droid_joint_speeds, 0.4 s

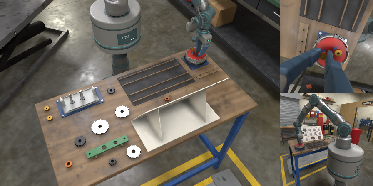R joints -26 46 93 -1 41 -58, 568 260 85, 0 -1 -100, -100 9 0, 18. Torso joints 274. Base. Camera 1384 -624 1084, -55 32 -77, 52 86 -1

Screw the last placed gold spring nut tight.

[0.00, 0.03, -0.05, 0.02, 0.03, 2.11, 1.00, 0.000, 0.000, 0.000, 0.000]
